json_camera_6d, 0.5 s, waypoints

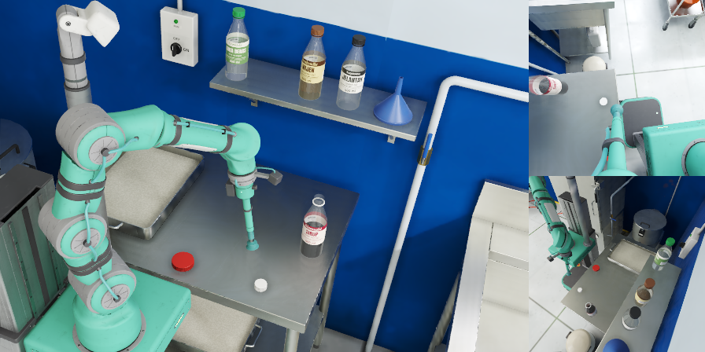R -31 182 1593, 10 84 53, -31 53 -79, 40. Camera 1365, 6 -77 -64
{"arm": {"position": [-0.031, 0.182, 1.593], "rotation": [0.947, 0.087, -0.310, -0.308, 0.530, -0.790], "gripper": 0.040}}

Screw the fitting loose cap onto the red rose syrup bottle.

{"arm": {"position": [-0.022, 0.262, 1.718], "rotation": [0.987, 0.144, -0.074, -0.148, 0.623, -0.768], "gripper": 0.040}}
